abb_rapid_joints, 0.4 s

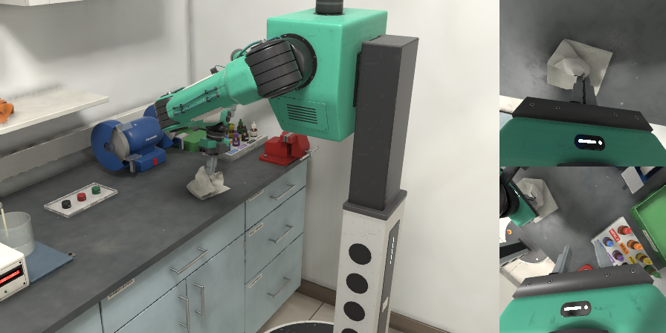R joints 61 59 -73 101 80 -71 -21, 590 -317 222, 12 23 -97, 87 -49 -1, 45. L joints 64 -6 -100 67 63 -85 70, 526 -109 64, 3 21 -98, -16 -96 -21, 3. Torso joints 800. Base. Camera -520 1298 832, 49 -78 -39, -85 -53 1
T_ROB_R: MoveAbsJ [61.5,59.5,-72.6,101.3,80.3,-71.5,-21.4], vmax, fine, tool0;
T_ROB_R: g_MoveTo 45.1;
T_ROB_L: MoveAbsJ [63.6,-5.7,-100.2,66.7,63.3,-84.9,69.6], vmax, fine, tool0;
T_ROB_L: g_MoveTo 2.7;
Set_torso [800.4];
Set_base [0.0,0.0,0.0];

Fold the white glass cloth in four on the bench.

T_ROB_L: MoveAbsJ [64.2,-3.3,-99.2,69.7,63.6,-84.7,69.7], vmax, fine, tool0;
T_ROB_L: g_MoveTo 5.0;
